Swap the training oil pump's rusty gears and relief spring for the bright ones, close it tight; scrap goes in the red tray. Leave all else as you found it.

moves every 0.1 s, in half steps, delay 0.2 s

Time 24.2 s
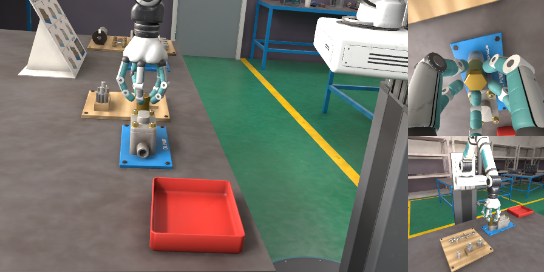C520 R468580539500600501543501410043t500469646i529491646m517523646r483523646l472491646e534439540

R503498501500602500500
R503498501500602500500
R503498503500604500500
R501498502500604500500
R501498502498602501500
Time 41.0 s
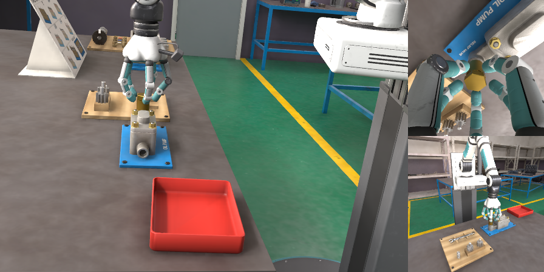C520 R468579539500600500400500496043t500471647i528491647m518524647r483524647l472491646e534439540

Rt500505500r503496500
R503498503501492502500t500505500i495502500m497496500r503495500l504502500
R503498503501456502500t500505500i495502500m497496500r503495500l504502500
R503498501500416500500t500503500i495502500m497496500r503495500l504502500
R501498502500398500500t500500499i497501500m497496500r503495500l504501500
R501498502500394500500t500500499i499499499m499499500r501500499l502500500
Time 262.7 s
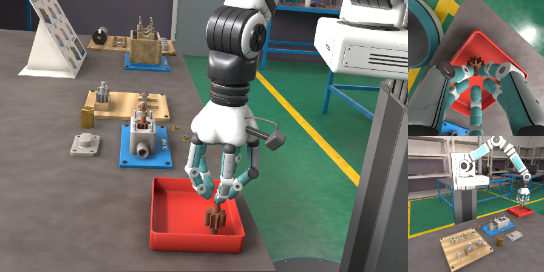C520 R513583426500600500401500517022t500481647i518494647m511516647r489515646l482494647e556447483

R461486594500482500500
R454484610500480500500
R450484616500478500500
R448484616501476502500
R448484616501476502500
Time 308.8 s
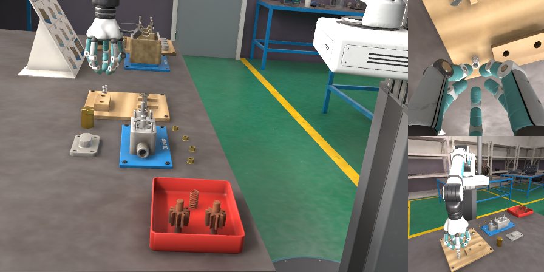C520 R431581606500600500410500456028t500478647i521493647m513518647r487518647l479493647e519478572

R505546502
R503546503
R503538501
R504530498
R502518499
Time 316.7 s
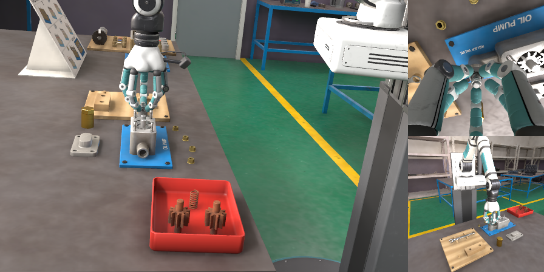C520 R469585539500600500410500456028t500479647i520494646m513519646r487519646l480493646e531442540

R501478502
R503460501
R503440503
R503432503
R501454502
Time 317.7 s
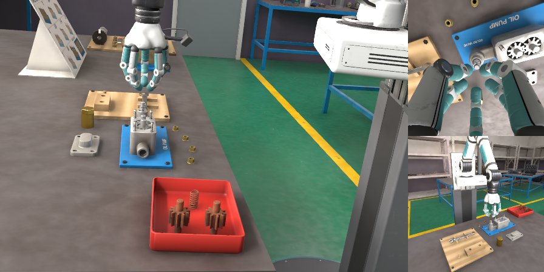C520 R468572539500600500410500456029t500478647i521493647m513518647r487518647l479493647e538434540

R435522432500520500500t500492500i508497500m505506500r495506500l492497500
R422524422499524503500t500490500i510497500m506509500r494508500l490496500
R418528417499526503500t500491500i509497500m506508500r495508500l491497500
R422530420498524501500
R436536433500520500500r498503500
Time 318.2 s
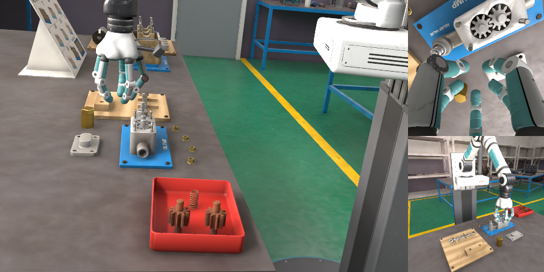C520 R453577523500600500404500472045t500469647i529491647m518525646r482524647l471490647e529444534

R454536452501516502500
R477522475499510503500
Rl499500500
hold
hold
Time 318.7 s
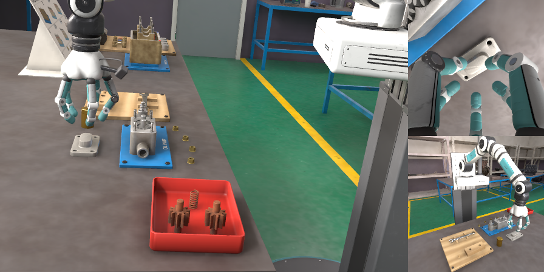C520 R439585509500600501401500486054t500465647i533489647m521529647r479528647l467489647e520461525

R503522501
R501544502
R501550502
R503542503
R503532503
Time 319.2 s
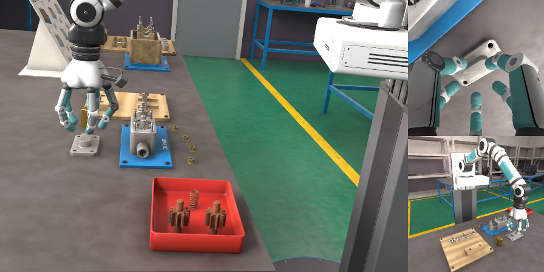C520 R439592509500600500401500486054t500465647i533489647m521529647r479528647l466489647e519465525

R501522502
R503512501
hold
hold
Rt500502500i498501500m499499500r501498500l502500500
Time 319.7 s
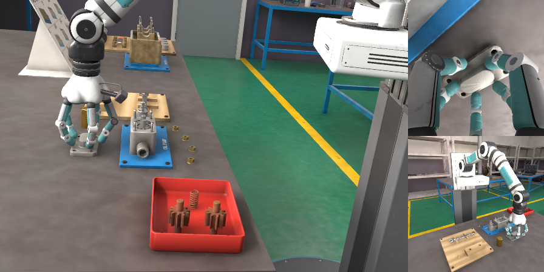C520 R439599510500600500401500486054t500465647i534489647m521529647r479528647l466489647e517470525

Rt500505500i495502500m497496500r503495500l505501500
Rt500505500i495502500
Rt500505500i499500500m497496500r504495500l505502500
Rt500505500m497496500r504495500l500500499
Rt500505500m497496500
Rt500505500m497496500r501499499
Rt500505500m497496500r500500499l499500500
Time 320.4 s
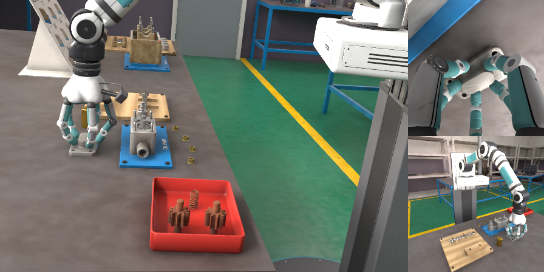C520 R440599510500600500401500486042t500471647i532490647m517524647r483523647l470490647e517470525

Rt500505500m500499500
Rt500505500
Rt500505500
Rt500505500
Rt500505500
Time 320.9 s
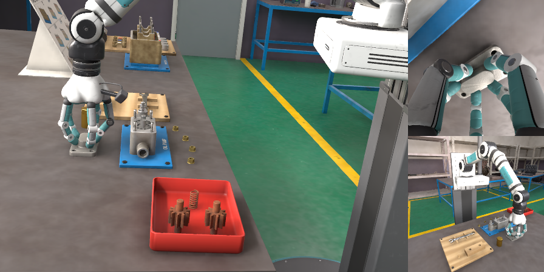C520 R439599510500600500401500486035t500478647i532489647m515522647r484522647l468489646e517470525

Rt500502500i498501499m499498499
Rt500508495i487505495m492489494r507490495l511504496
Rt500515490i477508489m486480487r513481488l522507490
R501496502t500520486i471510483m482474481r518475482l528510484
R501484502i473510485m485475483r516477484l526510486
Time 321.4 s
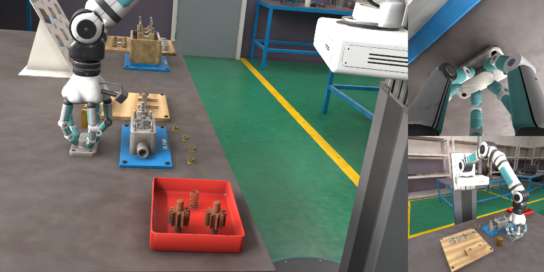C520 R440599510500600500401500486029t500484646i529490646m514522646r485521646l470490646e517470525

R501468502t500518488m487474483r512477485
R503452501i476510487r508476487l524512487
R503446501t500517489m489473483r507476486
R503460501r506475486
Ri476511486l523513486
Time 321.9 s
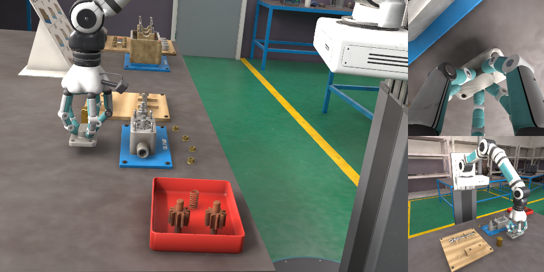C520 R440593510500600500401500486025t500485645i527490645m511521645r491521644l473489645e518466525

hold
Rm490473483r505474486l523514486
R501490502
R503464501m491472483r504474486
R510436503
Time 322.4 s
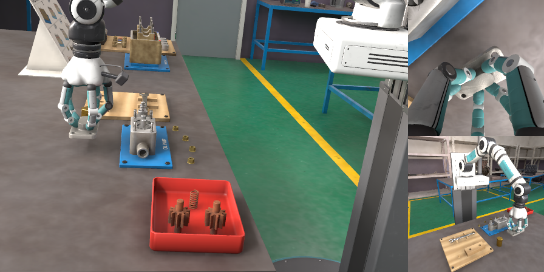C520 R440589510500600500401500486025t500485645i527490645m512521645r490521644l472489645e519463525

R535418507i476512486r503473486l523515486
R567420511
R599448514m492471483r502472486l523516486
R616480515499498498500
R613500516
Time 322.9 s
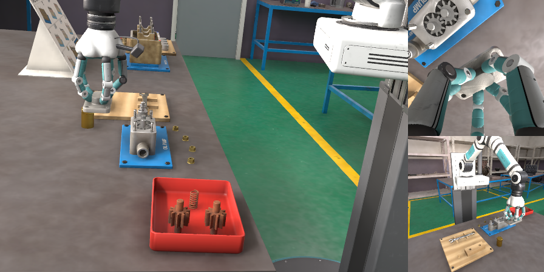C520 R449572511499600500401499486025t500485645i527490645m512521645r490521644l472489645e527448527

R597510514
R558524509i477513487m493470483r501471485l523517486
R520532502
R503530501
R501522502
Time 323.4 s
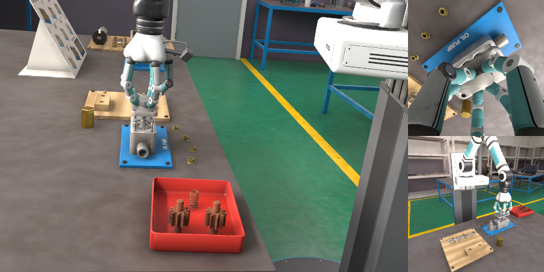C520 R473575514500600500401500485025t500485645i527490645m512521645r489520645l472489645e539435528

R501510502i477514486m494470483r500470485l523518485
hold
hold
Rm495469483l523519485
hold
R503504501
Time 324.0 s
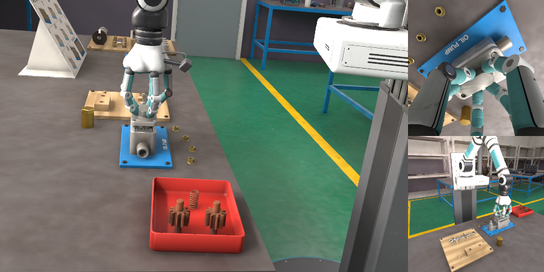C520 R472580514500600500401500485025t500485645i527490645m512520645r489520645l472489645e536438528

R503510501
R503514501m496468483l523519485
R503512501
R503506501
Ri477515487m496468482l522520485
R503498501
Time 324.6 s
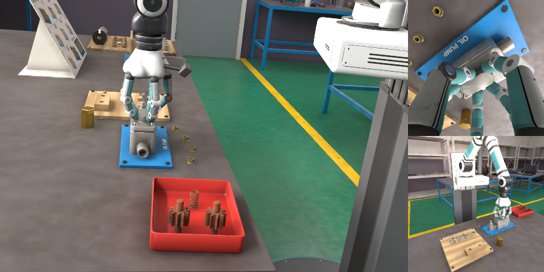C520 R472583514500600500401500485025t500485645i527490645m513520646r489520645l472489645e534440527

hold
R503498501t500514492i482512490m494475486r503477488l520512489
Rt500505497i494504497m498492496r501493497l506506497
Rt500499500i500500499m501500500r499500500l500500501
Ri501500500m501500500r499500500l499500500
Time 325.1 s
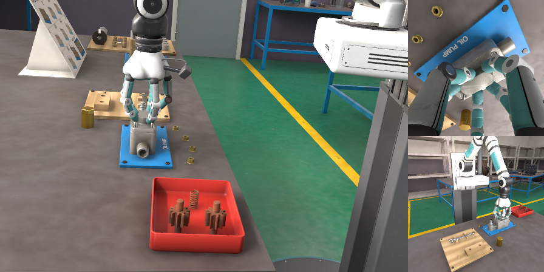C520 R472583514500600500401500485026t500485645i527490646m513521646r489520645l472489645e534440527

Rt500499500m501500500r499500500
Ri501500500m501500500r499500500l499501500
Rt500498500i503500500m503501500r497501500l498500500
Rt500490500i508498500m506505500r493505500l493499500
Rt500483501i513497501m509508500r489509501l487498500
Ri516497501r491508501l489498500
Ri517497501m504503500r495504501l488498501
Ri517497502m500500501r499500501l489498502
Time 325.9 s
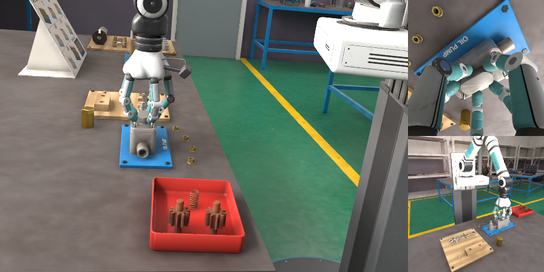C520 R472583514500600500401500485043t500474646i531488645m518526646r483526645l467488645e534440527

R503500501i517496502m499499500r501498500l488497502
R504484500t500499500i518496503m499499500l487497502
R504466500i519496503l486496502
R505446502
R503436501i495501500l503501500
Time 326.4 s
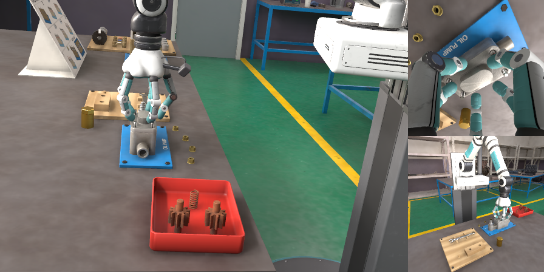C520 R472581514500600500401500485055t500465647i541487645m521529647r479529647l458487646e535439527

R501456502i488503500l508502500
R501484502i486503500l509502500
Ri490502500l507502500
Ri494502500l505501500
R507498506500496500500t500502500i498500500m499499500r501499500l501500500
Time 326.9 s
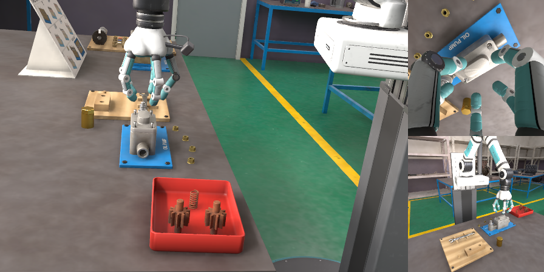C520 R472571514500600500401500485055t500464647i543486647m521529647r479529646l457486647e540433529

R527502524500478500500t500506500i497501500m497496500r503496500l503501500
R551506544501454502500t500509500i494502500m495493500r505493500l506502500
R572510564501434502500t500511500i491503500m494491500r506491500l509503500
R584518574500420500500t500505500i489504500m494491500r506491500l511504500
R582540572500414500500t500505500i488504500m497496500r503496500l512504500
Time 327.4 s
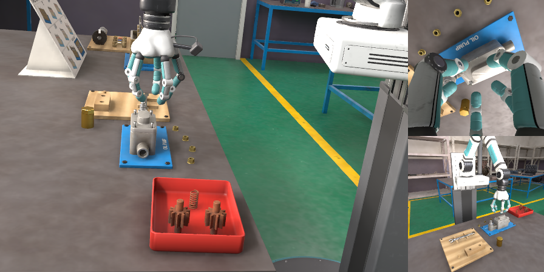C520 R478572518500600500405500468047t500469647i536488647m519526647r481526646l462488647e543431531

R569562563500414500500t500504500i492503500m497496500r503496500l512504500
R542572539502426499500t500507498i493502497m495494497r504494497l506502497
R518568517502442499500t500501500i498501499m499499500r501499500l502500499
R506542504500468500500t500500501i497501500m500499500r500499500l502501500
R503512501500490500500t500504498i493502497m497495497r503495497l508502497
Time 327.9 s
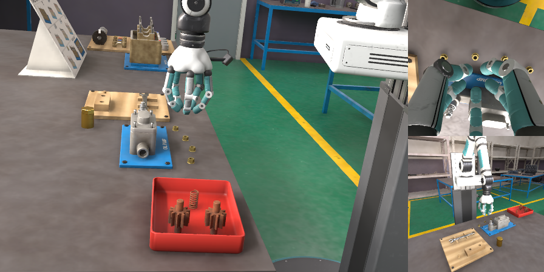C520 R496585535500600500452499412027t500479647i523493647m513518646r487517646l478493647e542431538

R503498501t500512494i484505492m491487492r509487492l517506492
Rt500499500i500500501m501501501r499501501l501500501
R503502501m503505503
R501520502
R501538502
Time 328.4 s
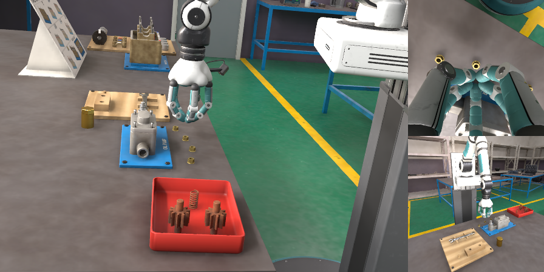C520 R497590535500600500466500406008t500487643i512496642m507509642r493509642l488496642e538434538

R501542502
R501536502i501500500r500501500l499500500
R503528501
R503522501
hold
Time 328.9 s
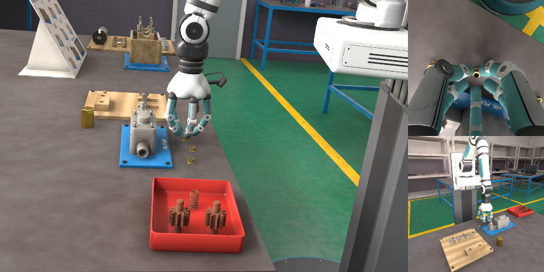C520 R496599535500600500466500406025t500479647i520494647m512517646r488517647l481493647e532441537

R503502501
hold
hold
Rt500503500i497501500m498498500r502498500l503501500
Rt500505500i496501500m498496500r502496500l504501500
Ri495501500l505501500
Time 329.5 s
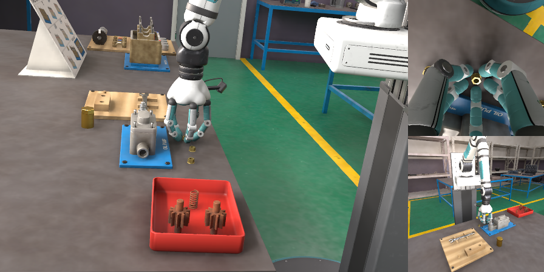C520 R496602535500600500465500406025t500479646i520494646m512517646r488517646l480494646e530443537

Rt500505500i495501500m498496500r503496500l505501500
R501502502t500505500i496501500m497496500r503496500l504502500
Ri496501500l504502500
Rt500505500i496502500m497496500r503496500l504502500
Rt500501499i499500499m499499499r501499499l501500499
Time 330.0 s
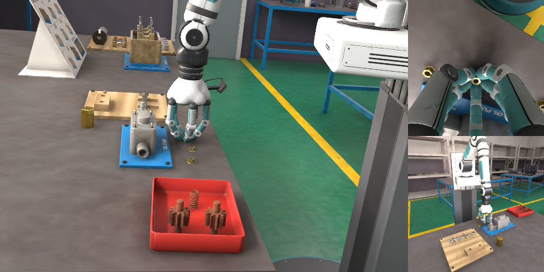C520 R496602535500600500466500406013t500486647i514495647m509512647r491512647l487495647e530443537

Rt500504498i495502497m496495497r503495497l505502497
Rt500505496i492503495m494493495r505493495l508502495
R503496501r505494496l507502496
R503484501i493502496m495494496
R503466501
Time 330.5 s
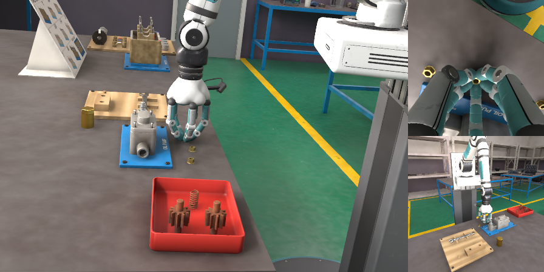C520 R496602535500600500466500406010t500488646i512496646m508511646r492511646l488496646e530443537

R503452501
R503456501
R503478501
R501494502
hold
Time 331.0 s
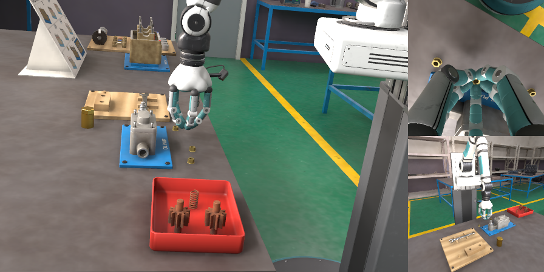C520 R497593535500600500465500406010t500488646i512496646m508511646r492511646l488496646e536437537

hold
R496470500500480500500
R485438495500456500500
R465422488500438500500m496493496l506503497
R440424479500426500500
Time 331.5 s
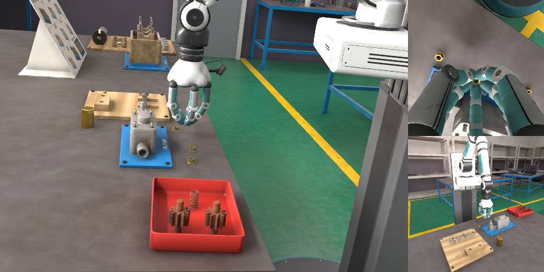C520 R495589535500600500476500403010t500488646i512496646m508511646r492511646l488496646e538435538

R414450470500418500500
R399480466500418500500
R405502468500428500500
R422510474500440500500
R455518486498460501500
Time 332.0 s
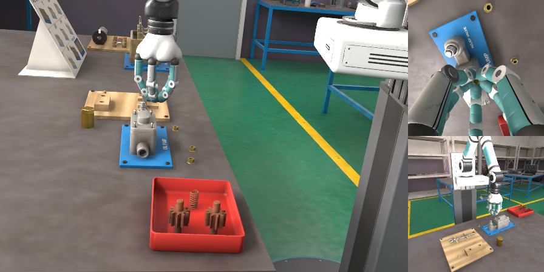C520 R474576527500600500545500411010t500488646i512496646m508511647r492511646l488496646e540433535

R482524494499482503500
R496524500499494503500
R503520501
hold
R503502501
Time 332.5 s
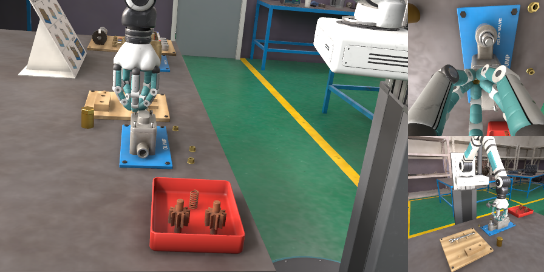C520 R465582524500600500566500425010t500488646i512496646m508511647r492511646l488496646e532441533

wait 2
Rt500503498i495503497m497495496r504496497l505501497
Rt500501499i498501499m499498499r501499499l502500499
Rt500499500i501500500m500501500r500501500l499500500
Rm500501500r499501500
Rt500499500i501500500m500501500l499500500
Rt500499500i501500500m501501500r499501500l499500500
R503496501m501501500r499501500l498500500
R503484501l499500500
R503474501
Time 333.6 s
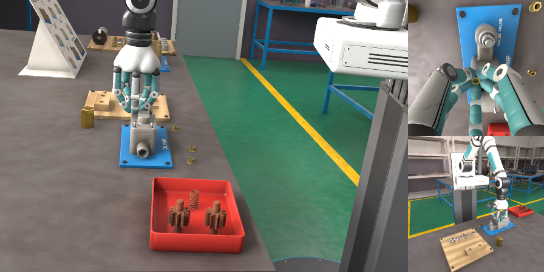C520 R465583524500600500566500425014t500485646i514495647m509512647r491512646l486496646e531442533

R501480502l499500500
Rt500499500i501500500r500501500
R501498502m500501500l499499500
hold
R503494501500496500500t500498500i502499500m501502500r499502500l498499500
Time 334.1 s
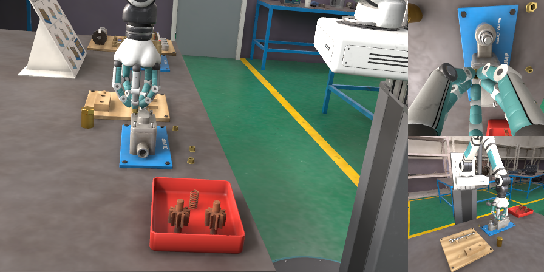C520 R465579524500600500566500425015t500485646i515495647m510513646r491513646l485496646e533440533

R503480501500474500500t500497500i502499500m501502500r498502500l497499500
R503466501500450500500
R501458502500438500500
R501460502500440500500i501500500
R501474502500464500500
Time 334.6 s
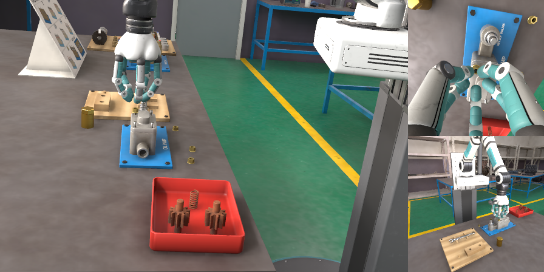C520 R465574524500600500583500444021t500481646i517494647m511515646r489515646l482494646e535438533

R503490501500488500500
hold
hold
R503532501t500501500i499501500m499499500r501499500l501501500
R503562501t500504500i495502500m497496500r503497500l504502500
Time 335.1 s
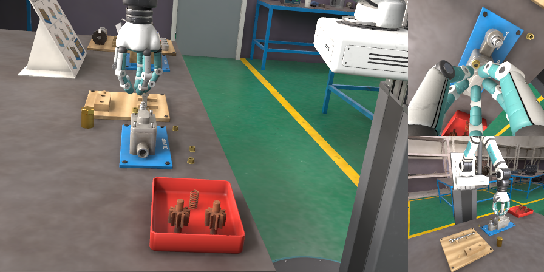C520 R465570524500600500593500464021t500481646i518494647m511515646r489515646l482494646e537435533

R501558502
R501532502t500504500i495501500m497496500r503496500l505501500
R503512503501502502500t500504500i495501500m497496500r503496500l505501500
R505502502500512500500t500504500i495501500r502497501l505501500
R503500501498546501500t500504501i500500499m500500499r499501501l505502500
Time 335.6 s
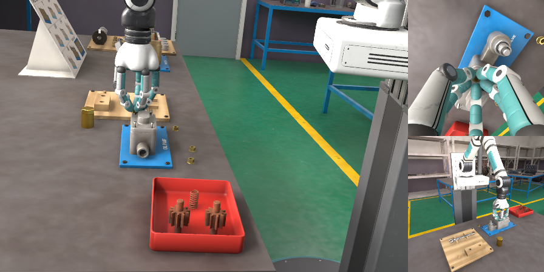C520 R465581524500600500593500464013t500485646i514496647m508512647r492512646l485496647e532441533

R503500501498582501500t500503498i495502497m497496497r502497498l505502497
R503502501500600500500t500507495i488505492m492490492r507490492l512503492
R503502501500604500500t500512491i481507487m487484488r511484487l518505487
R503500501500604500500t500508495i486506492m491489492r507489492l512503492
R503502501500604500500t500503499i494504497m497496498r502496498l505502497
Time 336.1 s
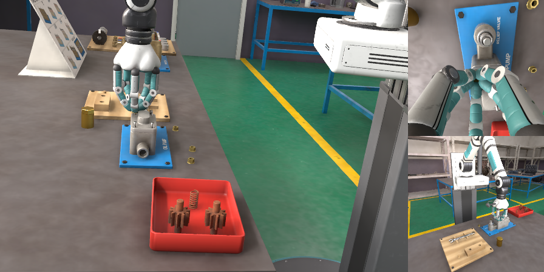C520 R465582524500600500555500416007t500488646i511496646m507509646r494509646l489497646e532442533

R501504502500604500500t500503499i493503497m496495497l505502497
R501504502500602500500t500498502i502500502m502503502r498503503l498500502
R503504501500602500500t500498501i498502501r500499502l498500501
R503506501498604501500i497502501r502498501
R503506501498604501500i496503500r503496500
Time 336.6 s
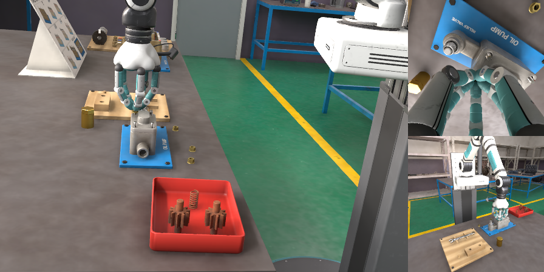C520 R465581524500600500462500407007t500488647i510495646m507509646r494509646l489496647e532441533

R503502501500604500500t500505498i494503496m496495497r503495496l506502497
R503504503500604500500t500508496i490504493m494493495r504493494l509502495
R503504503500604500500r504493494
R503502503498604501500t500506497i491504494
R503504503498604501500
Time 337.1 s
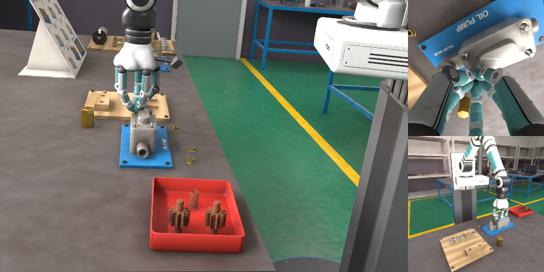C520 R465581524500600500402500479006t500488646i510496647m507509646r494509646l489497646e532442532

R503504503500604500500i492503496l507502497
R503504501500604500500
R503504501500604500500
R503504503498604501500
R503504503498602501500
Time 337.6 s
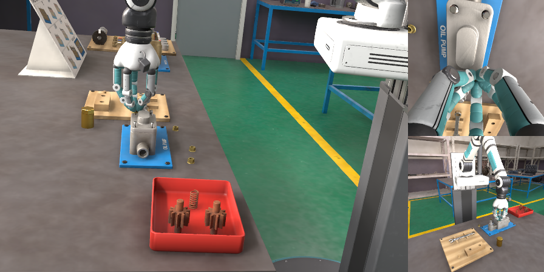C520 R465581524500600500427499569005t500489646i510496647m507508646r495508646l490497646e532441533

R503504501500604500500
R503504501500604500500
R504504500500604500500
R504504500500604500500i493503495
R503504501498604501500
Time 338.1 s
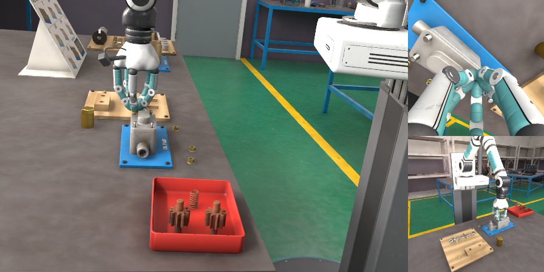C520 R465581524500600500515500599005t500489646i510496647m507508646r495508646l490497646e532441533

R503504501498604501500
R503504501500604500500
R503504501500584500500
R503504501500542500500t500499501i501500500m500502501r500499501l501500501
R503504501500512500500r501497501l503501501
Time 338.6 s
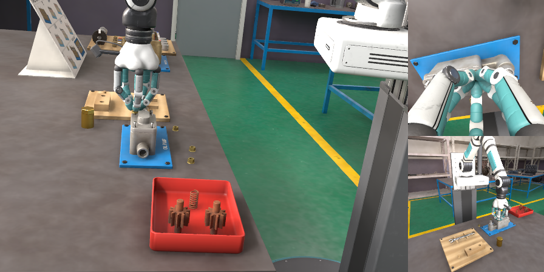C520 R465581524500600500589500545005t500489646i510496646m507508646r495509646l490497646e532441533

hold
Rr502494502l500500499
R503500501t500498500i502500500m500501500r495503500l496499499
R503490501t500497499i503499499m500503499r493506498l493498498
R501488502500480500500i503499500m500502499r491508497l496499499
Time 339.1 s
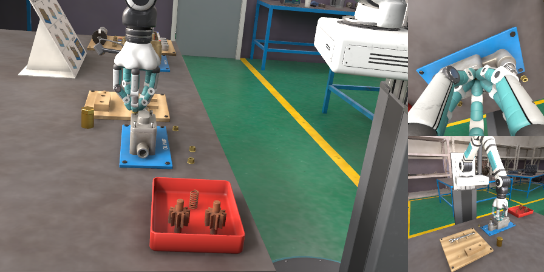C520 R466581524500600500594500535007t500487647i512496647m509511647r497508648l490496647e532441533

R503488501500440500500r495505499
R503492503500410500500r499502501l499500501
R503496503498400501500i501500500
R501498502498398501500
R501500502500396500500r501499500
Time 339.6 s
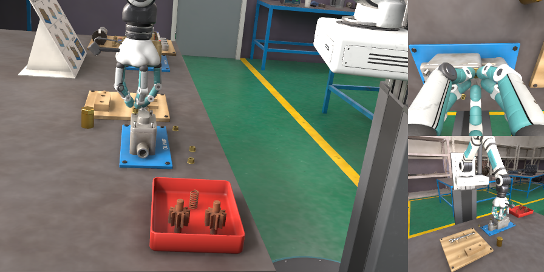C520 R466579524500600500573500568017t500484646i515495647m509513646r489514646l485495646e533440533

R501500502500396500500
R503498501500398500500
R503498501500398500500
R501498502500398500500
R501498502500398500500
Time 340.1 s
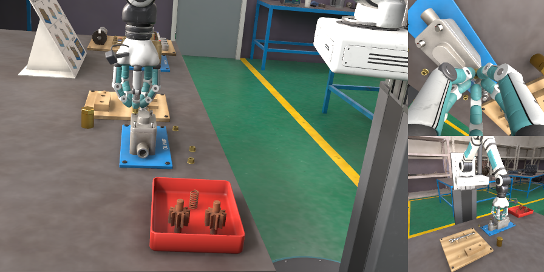C520 R466579524500600500476500597016t500484646i515495647m509513646r490513647l485495647e533440533

R501498502498396501500
R503498501498396501500
R503498501500398500500
R501500502500398500500
R501500502500396500500
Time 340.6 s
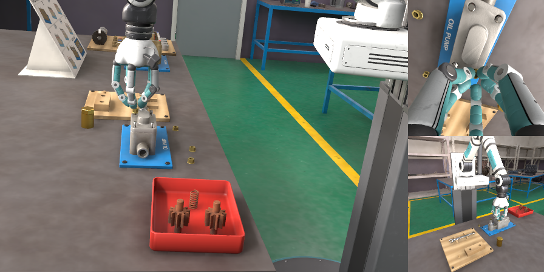C520 R465579524500600500406500535016t500484646i515495647m509513646r491513647l485495647e533440533

R503498501500396500500
R503498501501398502500
R503498501501398502500
R503498501500398500500
R503498501500398500500
